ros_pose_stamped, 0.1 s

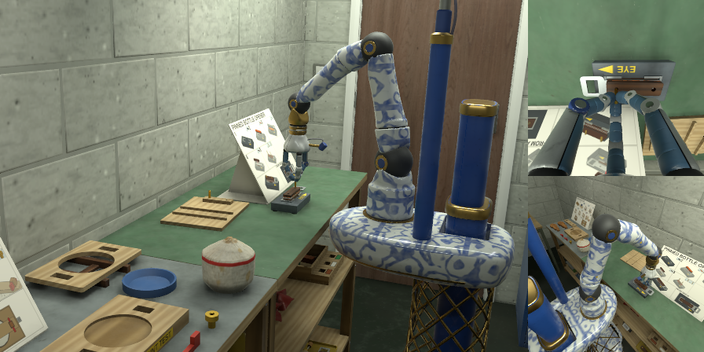R 404 -104 96, 1 0 -100, 47 88 0, 1, tips 0 -9 147, 8 4 147, -7 4 148. Base. Camera -245 1772 619, 36 -90 -26, -92 -38 3
pose: {position: {x: 0.4040, y: -0.1043, z: 0.0964}, orientation: {x: 0.242, y: 0.970, z: -0.001, w: 0.005}}
gripper: {position: 0.0014}
thumb: {thumb_x: 0.0000, thumb_y: -0.0089, thumb_z: 0.1470}
index: {index_x: 0.0083, index_y: 0.0036, index_z: 0.1473}
middle: {middle_x: -0.0073, middle_y: 0.0037, middle_z: 0.1477}
base: {forward: 0.0000, left: 0.0000, turn_left: 0.000}

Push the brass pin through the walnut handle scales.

pose: {position: {x: 0.4048, y: -0.1037, z: 0.0930}, orientation: {x: 0.242, y: 0.970, z: 0.002, w: 0.008}}
gripper: {position: 0.0004}
thumb: {thumb_x: 0.0000, thumb_y: -0.0048, thumb_z: 0.1450}
index: {index_x: -0.0015, index_y: -0.0001, index_z: 0.1420}
middle: {middle_x: 0.0019, middle_y: 0.0002, middle_z: 0.1434}
